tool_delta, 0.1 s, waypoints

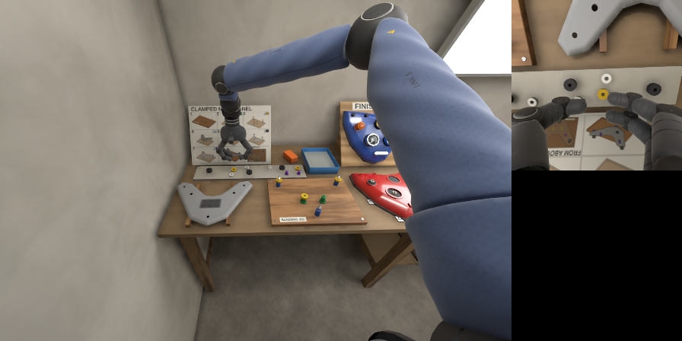R -96 507 702, 1 100 -1, -100 1 8, 30, tips 0 -27 158, 15 25 160, -15 25 160. Base. Camera 600, 0 64 77, 100 0 0

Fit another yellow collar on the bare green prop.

R490514515499499501501t500500500i500500500m500499500 B500500500
